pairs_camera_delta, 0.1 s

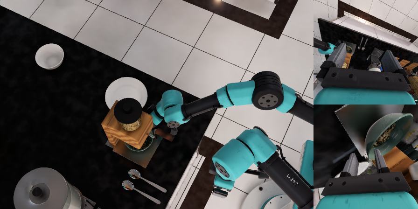R -39 83 1701, -55 49 68, -45 52 -73, 44. L 201 221 1163, 4 41 91, -32 87 -38, 94. Camera 1648, -4 -41 -91

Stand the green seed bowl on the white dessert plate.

R: position x=-10 y=+12 z=+14 rotation rx=+0.0 ry=-0.1 rz=+0.1 | L: position x=+0 y=+0 z=+0
